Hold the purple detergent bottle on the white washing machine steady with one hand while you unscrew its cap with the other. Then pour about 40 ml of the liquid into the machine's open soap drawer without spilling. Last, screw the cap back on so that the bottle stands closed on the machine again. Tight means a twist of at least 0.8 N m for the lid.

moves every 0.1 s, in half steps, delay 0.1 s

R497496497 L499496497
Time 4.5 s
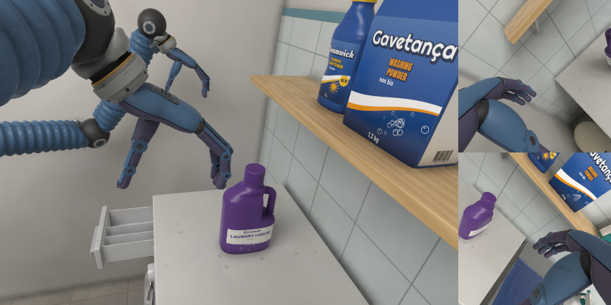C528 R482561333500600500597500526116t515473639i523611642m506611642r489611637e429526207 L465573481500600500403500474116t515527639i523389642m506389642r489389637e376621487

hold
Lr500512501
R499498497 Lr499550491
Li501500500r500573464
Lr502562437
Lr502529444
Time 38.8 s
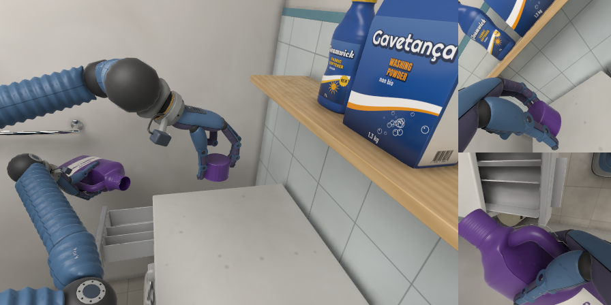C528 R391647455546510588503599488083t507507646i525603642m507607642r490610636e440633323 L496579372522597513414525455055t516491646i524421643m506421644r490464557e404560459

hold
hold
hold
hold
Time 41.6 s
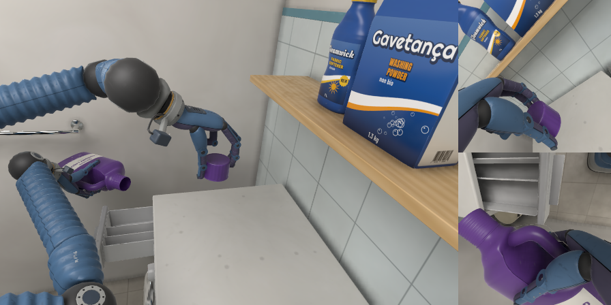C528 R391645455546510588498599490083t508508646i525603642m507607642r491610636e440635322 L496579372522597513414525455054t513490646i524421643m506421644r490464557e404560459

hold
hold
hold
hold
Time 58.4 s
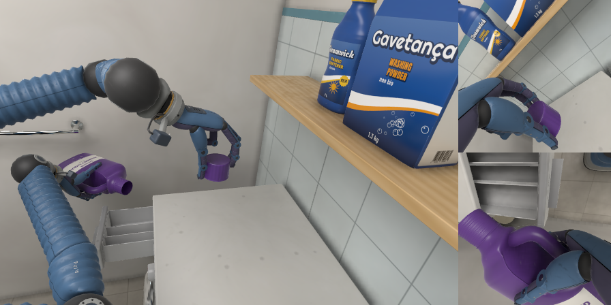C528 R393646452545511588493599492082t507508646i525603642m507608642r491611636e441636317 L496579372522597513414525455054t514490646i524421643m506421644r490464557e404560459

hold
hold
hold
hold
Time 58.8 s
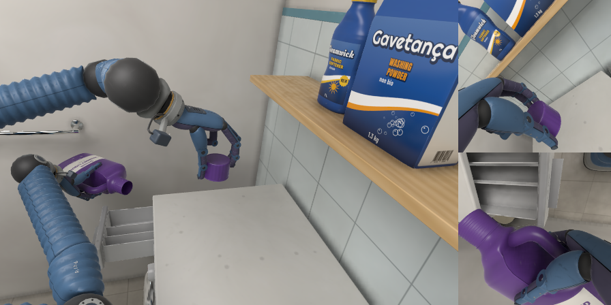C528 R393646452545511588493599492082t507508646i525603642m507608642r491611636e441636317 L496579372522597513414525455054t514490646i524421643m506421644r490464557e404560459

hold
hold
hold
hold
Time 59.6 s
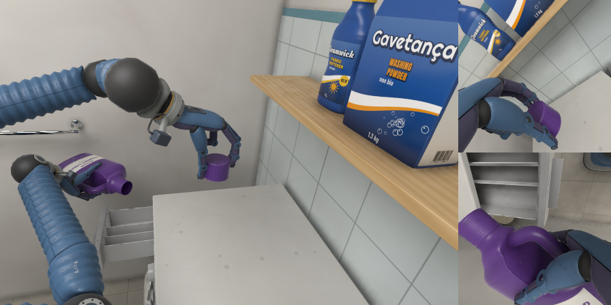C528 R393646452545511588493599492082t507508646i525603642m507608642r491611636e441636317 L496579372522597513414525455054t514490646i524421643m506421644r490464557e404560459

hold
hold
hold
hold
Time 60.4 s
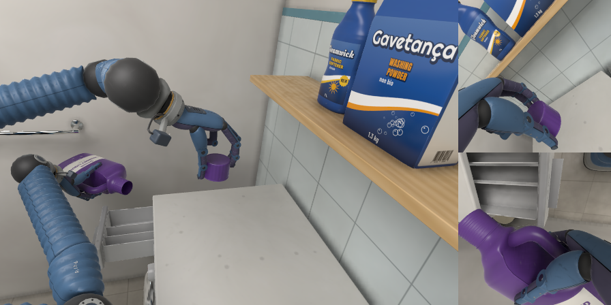C528 R393646452545511588493599492082t507508646i525603642m507608642r491611636e441636317 L496579372522597513414525455054t514490646i524421643m506421644r490464557e404560459

hold
hold
hold
hold
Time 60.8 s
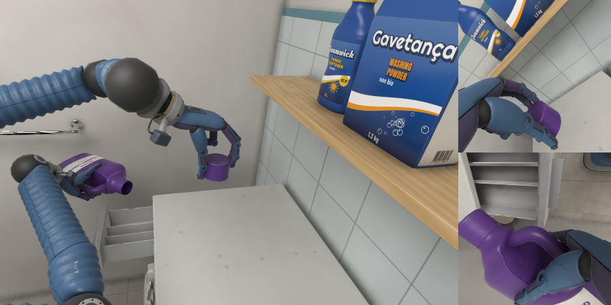C528 R393646452545511588493599492082t507508646i525603642m507608642r491611636e441636317 L496579372522597513414525455054t514490646i524421643m506421644r490464557e404560459

hold
hold
hold
hold
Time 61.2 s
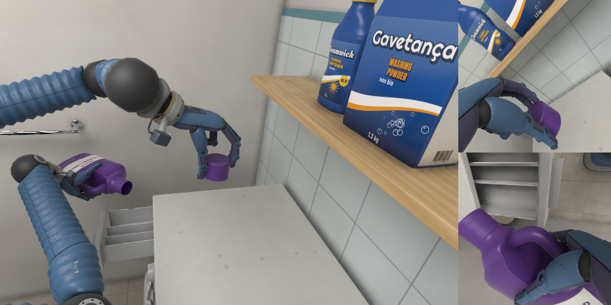C528 R393646452545511588493599492082t507508646i525603642m507608642r491611636e441636317 L496579372522597513414525455054t514490646i524421643m506421644r490464557e404560459

hold
hold
hold
hold
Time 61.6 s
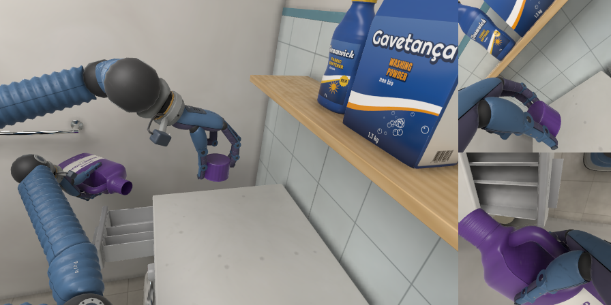C528 R393646452545511588493599492082t507508646i525603642m507608642r491611636e441636317 L496579372522597513414525455054t514490646i524421643m506421644r490464557e404560459

hold
R499490497
R499488497502500505500
hold
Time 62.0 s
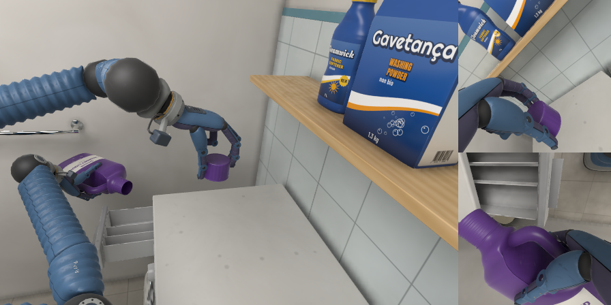C528 R393645452545511588493599492082t507508646i525603642m507608642r491611636e442636317 L496579372522597513414525455054t514490646i524421643m506421644r490464557e404560459

hold
R499494497503500503500
hold
hold
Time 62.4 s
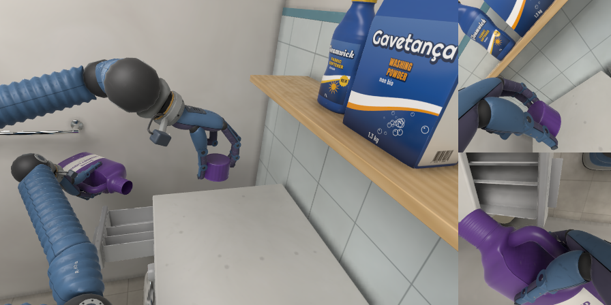C528 R394645452545511589492599492082t507508646i525603642m507608642r491611636e442636316 L496579372522597513414525455054t514490646i524421643m506421644r490464557e404560459

R497492497
hold
hold
hold
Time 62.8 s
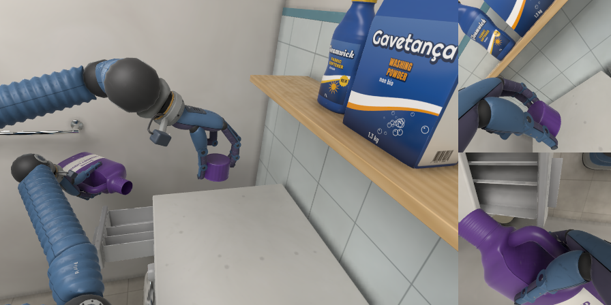C528 R393645452545511589492599492082t507508646i525603642m507608642r491611636e441637316 L496579372522597513414525455054t514490646i524421643m506421644r490464557e404560459

hold
hold
hold
hold
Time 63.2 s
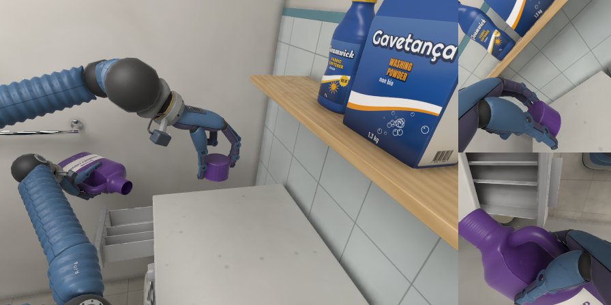C528 R393645452545511589492599492082t507508646i525603642m507608642r491611636e441636316 L496579372522597513414525455054t514490646i524421643m506421644r490464557e404560459

hold
hold
hold
R499490497502500505500e506490496
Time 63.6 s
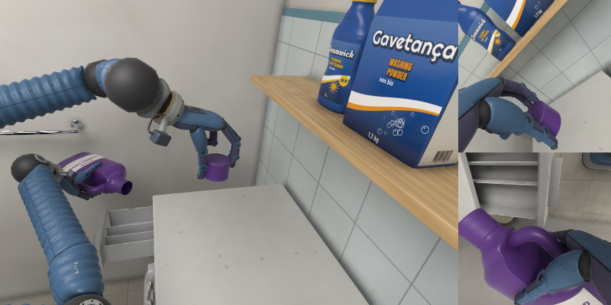C528 R393645452545511589492599492082t507508646i525603642m507608642r491611636e441636316 L496579372522597513414525455054t514490646i524421643m506421644r490464557e404560459

R500488496504500506500e510480495
Re507488494
hold
hold
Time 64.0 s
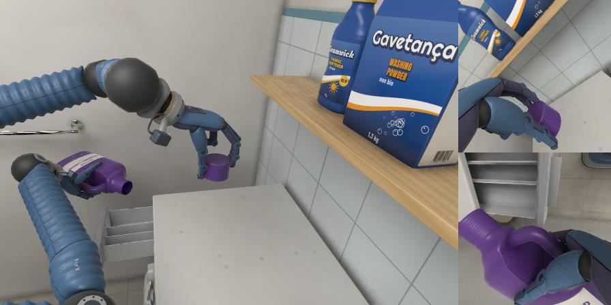C528 R394644452545511589490599493082t507508646i525603642m507608642r491611636e443633316 L496579372522597513414525455054t514490646i524421643m506421644r490464557e404560459

hold
hold
hold
hold
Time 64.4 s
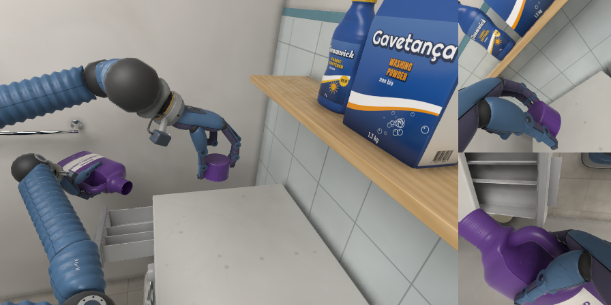C528 R394644452545511589490599493082t507508646i525603642m507608642r491611636e443633316 L496579372522597513414525456054t514490646i524421643m506421644r490464557e404560459

hold
hold
hold
hold
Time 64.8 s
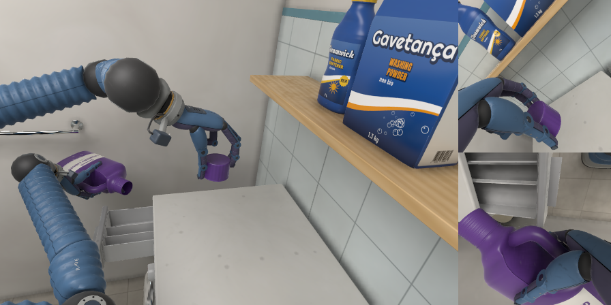C528 R394644452545511589490599493082t507508646i525603642m507608642r491611636e443633316 L496579372522597513414525455054t514490646i524421643m506421644r490464557e404560459

hold
hold
hold
R499490497502500505500
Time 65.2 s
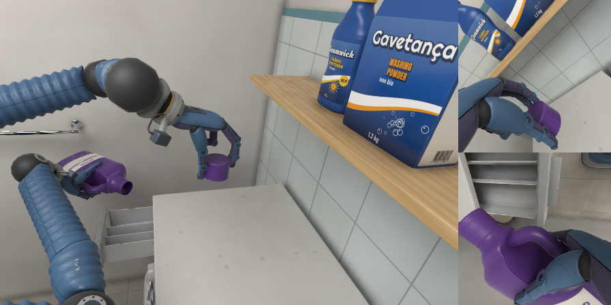C528 R394644452545511589490599493082t507508646i525603642m507608642r491611636e443633316 L496579372522597513414525455054t514490646i524421643m506421644r490464557e404560459

hold
R499490497502500505500
hold
hold
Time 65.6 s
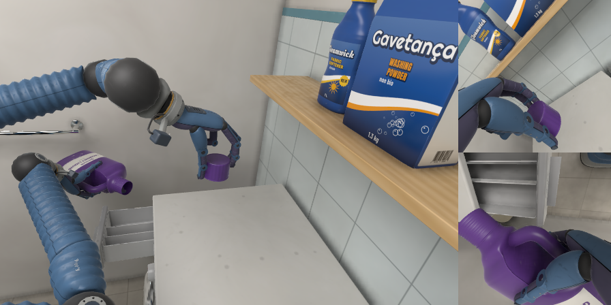C528 R394644452545511589489599493082t507508646i525603642m507608642r491611636e443634316 L496579372522597513414525455054t514490646i524421643m506421644r490464557e404560459

hold
hold
hold
hold
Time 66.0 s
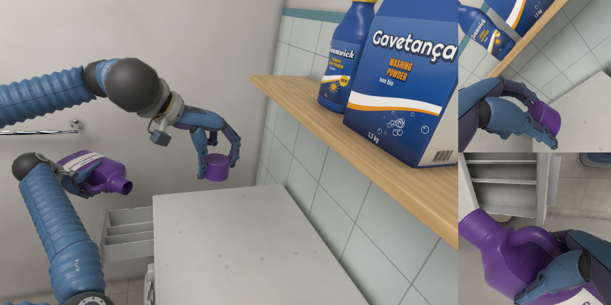C528 R394644452545511589488599493082t507508646i525603642m507608642r491610636e443634316 L496579372522597513414525455054t514490646i524421643m506421644r490464557e404560459

hold
hold
hold
hold
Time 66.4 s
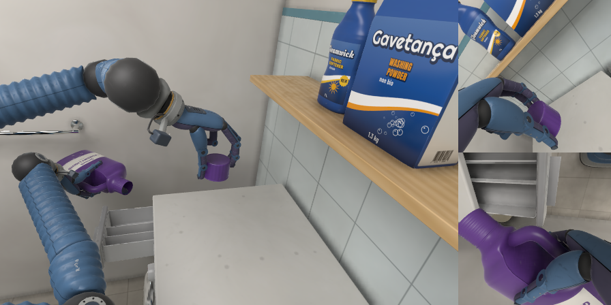C528 R394644452545511589488599493082t507508647i525603642m507608642r491610636e443634316 L496579372522597513414525455054t514490646i524421643m506421644r490464557e404560459

hold
hold
R499490497503500503500
R500488496504500506500
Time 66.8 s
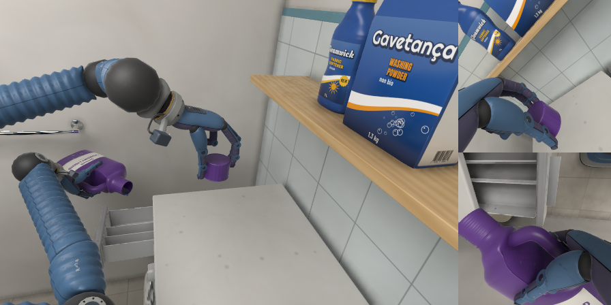C528 R394644452545511589488599493082t507508647i525603642m507608642r491610636e443634316 L496579372522597513414525455054t514490646i524421643m506421644r490464557e404560459

hold
hold
hold
hold
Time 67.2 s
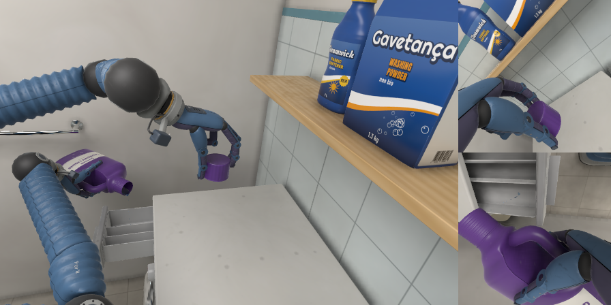C528 R394643452545511589487599494082t507508647i525603642m507608642r491610636e443634315 L496579372522597513414525455054t514490646i524421643m506421644r490464557e404560459

hold
hold
hold
Lt505451495i497532490m499530489
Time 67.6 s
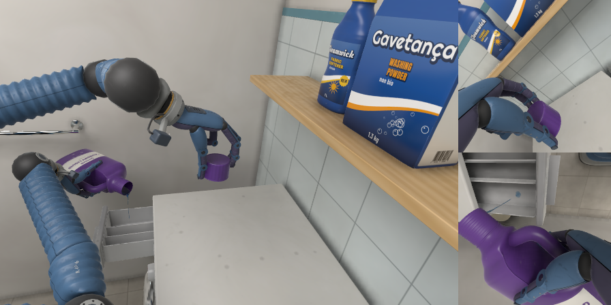C528 R394643452545511589487599495082t508508647i525603642m507608642r491610636e443634315 L496579372522597513414525455054t514490646i524421643m506421644r490464557e404560459

hold
hold
hold
hold
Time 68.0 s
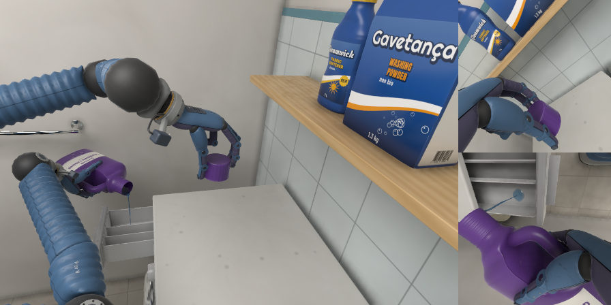C528 R394643452545511589487599495082t508508647i525603642m507608642r491610636e443634315 L496579372522597513414525455055t515490646i524420643m504421644r490464557e404560459

hold
hold
hold
hold
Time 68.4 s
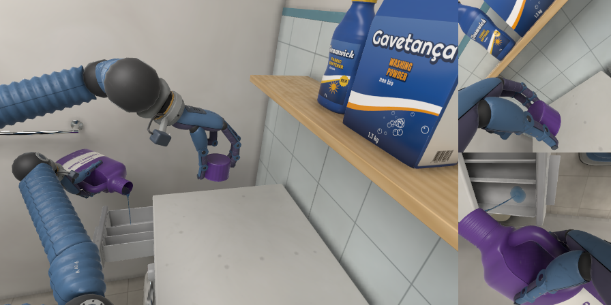C528 R394643452545511589487599495082t508508647i525603642m507608642r490610636e443634315 L496579372522597513414525455055t515490646i524420643m504421644r490464557e404560459

hold
hold
hold
Lt503451496i496533490m501530489
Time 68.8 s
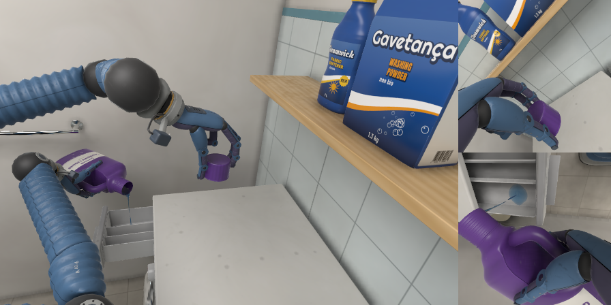C528 R394643452545511589487599495082t508508647i525603642m507608642r490610636e443634315 L496579372522597513414525455055t515490646i524420643m504421644r490464557e404560459

hold
hold
hold
hold
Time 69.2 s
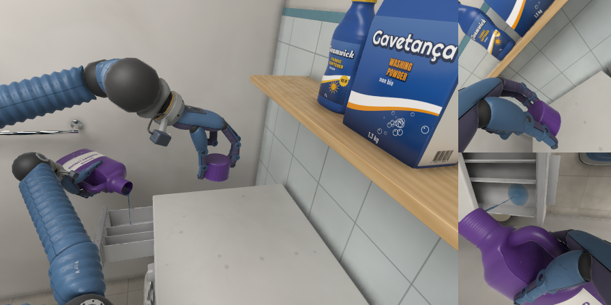C528 R394643452545511589487599495082t508508647i525603642m507608642r490610636e443634315 L496579372522597513414525455054t515489646i524420643m505421644r490464557e404560459

hold
hold
hold
hold
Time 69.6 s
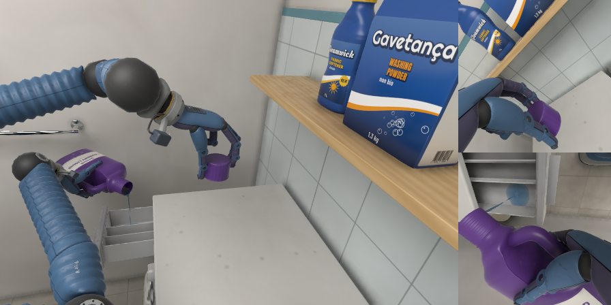C528 R394643452545511589487599495082t508508647i525603642m506608642r490610636e443634315 L496579372522597513414525455054t515489646i524420643m505421644r490464557e404560459

hold
hold
hold
hold
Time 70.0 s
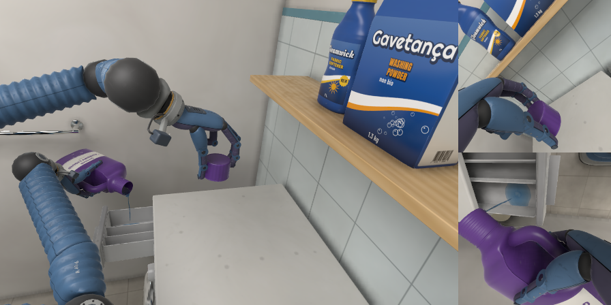C528 R394643452545511589487599495082t508508647i525603642m507608642r490610636e443634315 L496579372522597513414525455054t515489646i524420643m505421644r490464557e404560459

hold
hold
hold
hold
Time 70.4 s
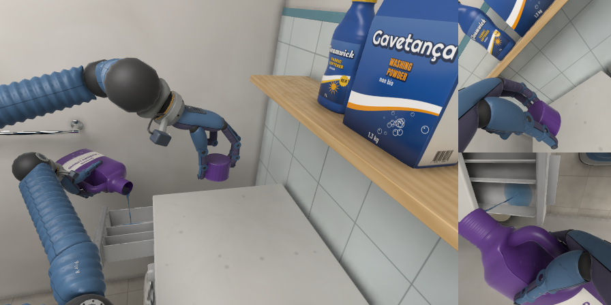C528 R394643452545511589487599495082t508508647i525603642m507608642r490610636e443634315 L496579372522597513414525455054t515489646i524420643m505421644r490464557e404560459

hold
hold
hold
hold
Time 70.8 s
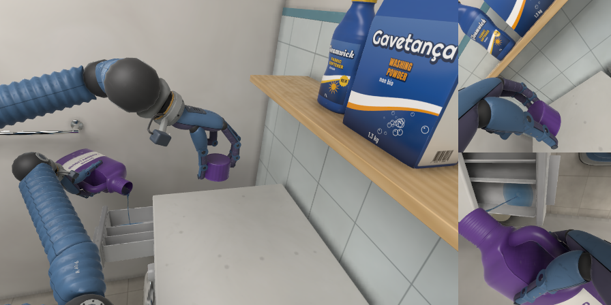C528 R394643452545511589487599495082t508508647i525603642m506608642r490610636e443634315 L496579372522597513414525455054t515489646i524420643m505421644r490464557e404560459

hold
hold
hold
hold
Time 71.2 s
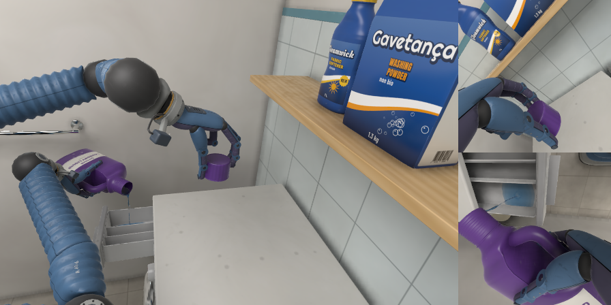C528 R394643452545511589487599495082t508508647i525603642m506608642r490610636e443634315 L496579372522597513414525455054t515489646i524420643m505421644r490464557e404560459

hold
hold
hold
Lt502452495
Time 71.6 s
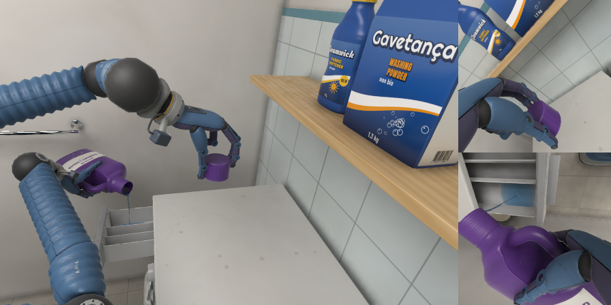C528 R394643452545511589487599495082t508508647i525603642m506608642r490610636e443634315 L496579372522597513414525455054t515489646i524420643m505421644r490464557e404560459

hold
hold
hold
hold
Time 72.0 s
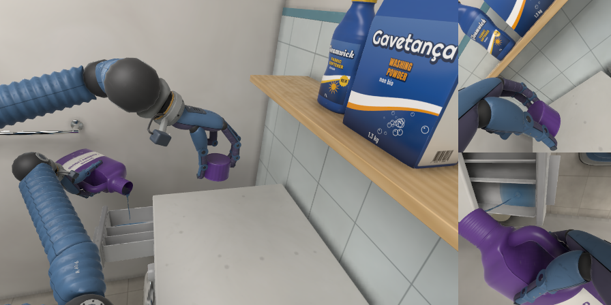C528 R394643452545511589487599495082t508508647i525603642m506608642r490610636e443634315 L496579372522597513414525455055t513490646i524420644m505420645r490464557e404560459

hold
hold
hold
hold
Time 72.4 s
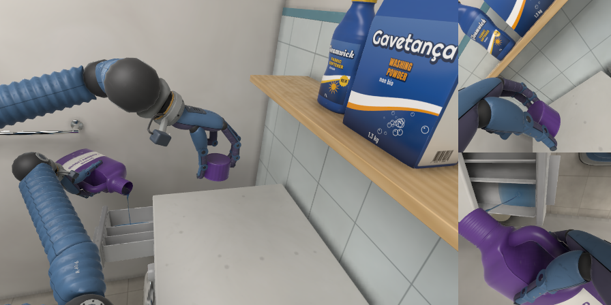C528 R394643452545511589487599495082t508508647i525603642m506608642r490610636e443634315 L496579372522597513414525455056t513491645i524420644m505420645r490464557e404560459

hold
hold
Lt505452497i496534490m501531488
hold
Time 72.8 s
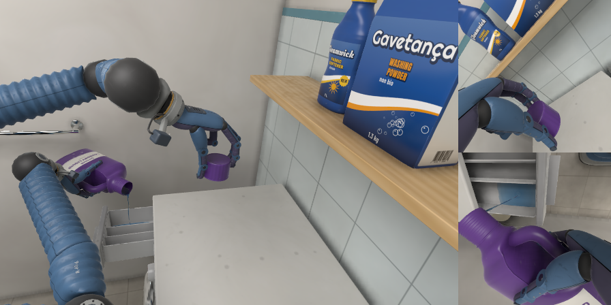C528 R394643452545511589487599495082t508508647i525603642m506608642r490610636e443634315 L496579372522597513414525455056t513491645i524420644m505420645r490464557e404560459

R499494497
R496502499498500495500 Lt505452495
R494508500495500490500
R494506500497500492500
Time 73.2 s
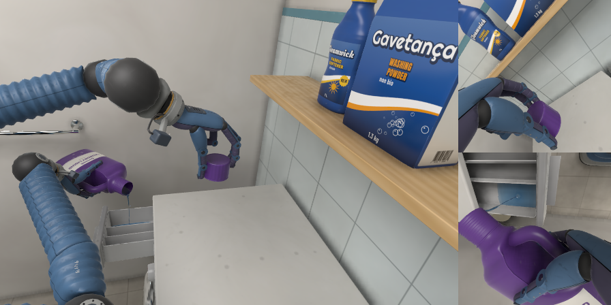C528 R394644452545511589489599494082t508508647i525603642m506608642r490610636e443634316 L496579372522597513414525455054t513490646i525421644m506421644r490464557e404560460

hold
hold
hold
hold
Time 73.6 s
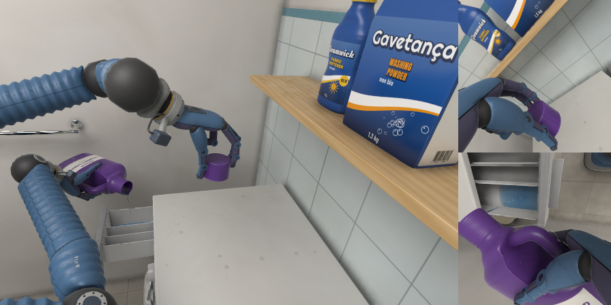C528 R393646452546511588493599491082t507508646i525603642m506608642r490610636e443632317 L496579372522597513414525455056t514491645i525420644m506420645r490464557e404560459

hold
Lt506451496i495534489
hold
hold
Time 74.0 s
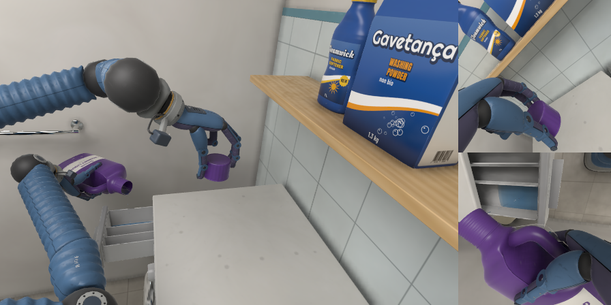C528 R393646452546511588494599491082t507508646i525603642m506608642r490610636e443632317 L496579372522597513414525455056t514491645i524420644m506420645r490464557e404560459

hold
hold
hold
hold
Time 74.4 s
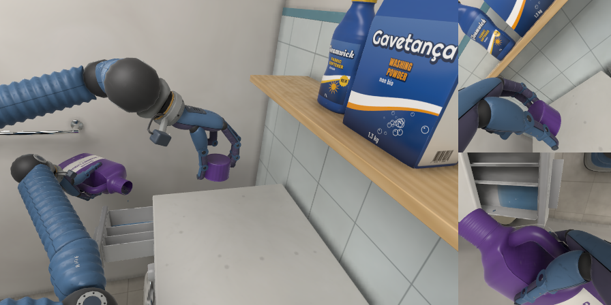C528 R393646452546511588493599491082t507508646i525603642m506608642r490610636e443632317 L496579372522597513414525456056t515491646i524420644m506420645r490464557e404560459

hold
hold
hold
R494498504498500495500 Lt503451496
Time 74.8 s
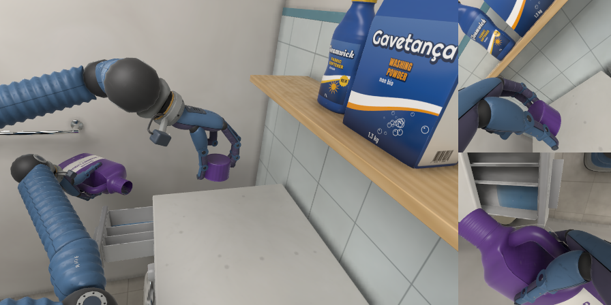C528 R393646452546511588493599491082t507508646i525603642m506608642r490610636e443632317 L496579372522597513414525456056t515491646i524420644m506420645r490464557e404560459

R493504508494500487500
R502498507489502479500
R520484497487506473500
R548462482485512471500
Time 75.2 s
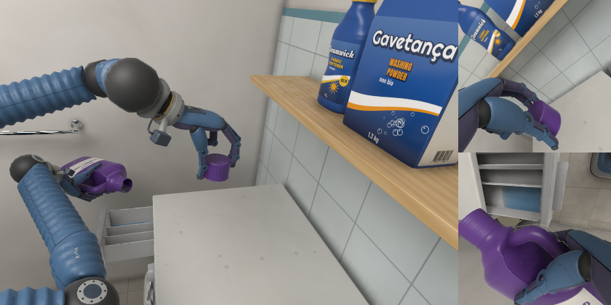C528 R393647454547511588504599486082t507508646i525603642m506608642r490610636e442628322 L496579372522597513414525455056t515491646i524420644m506420645r490464557e404560460

R569446466487516472500
R581440456487516473500
R583444451486516475500
R585450447486514480500
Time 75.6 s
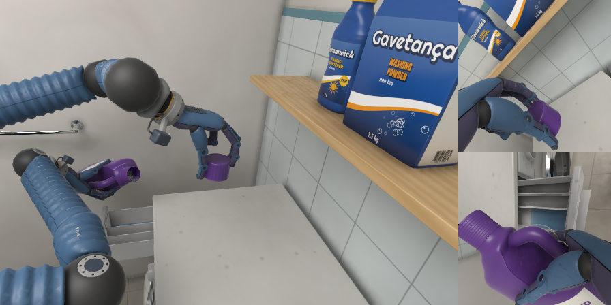C528 R407638448557508582525593473082t505508646i525603642m507608642r491611636e446614322 L496579372522597513414525456056t515491646i524420644m506420645r490464557e404559459

R586454443486514482500
R585456441486514482500e528414455
R583458440486514482500e524364460
R584460438486512482500e512336464
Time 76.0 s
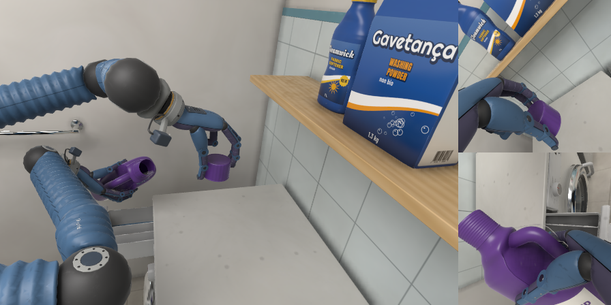C528 R426630436566508575537583459082t505508646i525603642m506608642r491611636e453598314 L496579372522597513414525455056t515491646i524420644m506420645r490464557e404560460

R585464434485512483500e505356459 Lt502452496
R587470430485510483500
R585480430483506483500
R587482429483504483500
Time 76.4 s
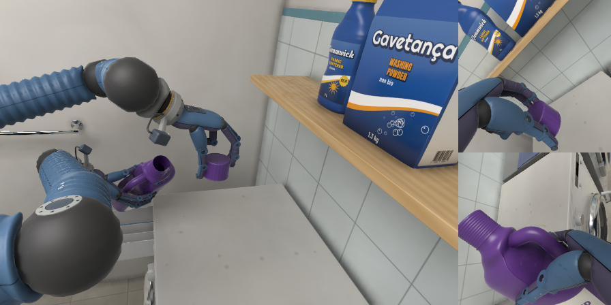C528 R445624422573506568545571446082t505508646i524603642m506608642r490611636e455568304 L496579372522597513414525456056t514491645i524420644m506420645r490464557e404560460

R586486426484502481500e506458434
R583492425482502480500 Le499502504
R580496426480504479500
R577496427478508479500
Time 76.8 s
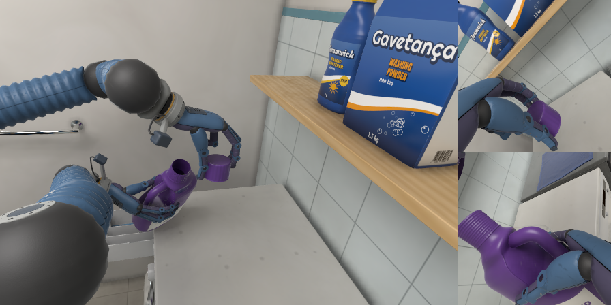C528 R464622407575504566554555436082t505508646i524603642m506607642r490611636e456558290 L496580372522597513414525456056t514491645i524420644m506420645r490464557e404560460

R574504425476510480500
R570504428474514479500
R565502431474516477500
R556504438476516480500
